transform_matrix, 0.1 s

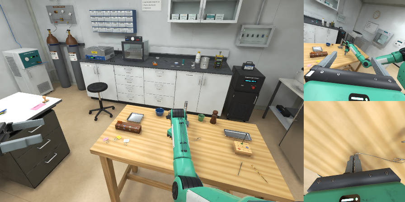R 637 -494 25, -4 -1 -100, 17 -99 1, 4. L 574 80 423, 5 -99 -11, -98 -8 20, 110. Camera 136 -45 703, 76 -42 -50, -49 -87 0
right matrix: 0.986 0.165 -0.037 0.637 0.165 -0.986 -0.012 -0.494 -0.039 0.006 -0.999 0.025; gripper: 0.004
left matrix: 0.205 -0.977 0.054 0.574 -0.101 -0.076 -0.992 0.080 0.974 0.198 -0.114 0.423; gripper: 0.110

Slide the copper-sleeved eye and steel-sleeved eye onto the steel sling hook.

right matrix: 0.989 0.146 0.021 0.639 0.147 -0.987 -0.065 -0.491 0.011 0.068 -0.998 0.058; gripper: 0.000
left matrix: 0.203 -0.978 0.055 0.572 -0.100 -0.076 -0.992 0.080 0.974 0.195 -0.113 0.424
